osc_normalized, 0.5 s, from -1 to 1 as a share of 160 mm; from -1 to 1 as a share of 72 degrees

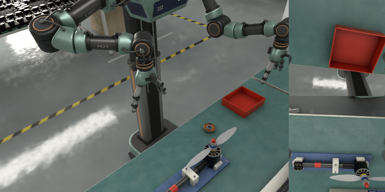R 322 -350 294, 0 0 -100, 0 100 0, 126, tips 0 -75 146, 12 74 147, -12 74 147. L 545 239 196, 0 0 -100, 0 -100 0, 126, tips 0 75 145, 12 -74 147, -12 -74 147. Base. Camera 847 -776 868, -61 47 -64, 67 74 -10

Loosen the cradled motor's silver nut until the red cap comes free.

[0.001, -0.003, -0.002, 0.000, 0.000, 0.000, -1.00, 0.000, 0.000, 0.000, 0.000, 0.000, 0.000, 0.000, 0.000, 0.000, 0.001, -0.005, 0.001, 0.000, 0.000, 0.000, -1.00, 0.000, 0.000, 0.000, 0.000, 0.000, 0.000, 0.000, 0.000, 0.000, -0.066, -0.266, -0.240]
